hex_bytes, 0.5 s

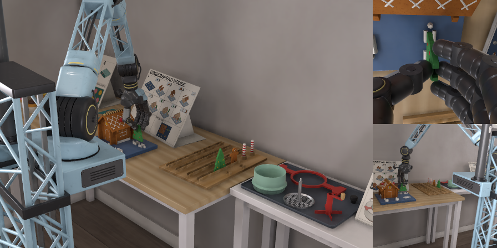R -213 788 2088, 11 99 11, 72 -15 68, 1, tips 0 -14 175, 30 6 177, 0 10 179, -30 5 177. Camera 908, 0 35 94, 100 -1 0

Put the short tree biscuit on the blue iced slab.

80980E8B57DD7E07E1FFF800800800800800800800800800800800800
